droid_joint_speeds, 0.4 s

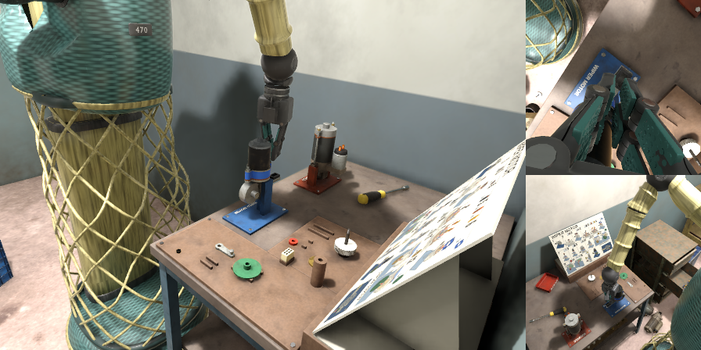R joints 121 -13 43 114 110 32 -9, 493 185 164, 0 0 -100, 94 35 0, 9. Torso joints 820. Base. Camera 1003 -466 490, -57 69 -43, 75 66 6

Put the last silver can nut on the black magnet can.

[-0.02, 0.03, 0.01, -0.02, 0.00, 0.04, 0.41, 1.00, -0.004, 0.000, 0.000, 0.000]
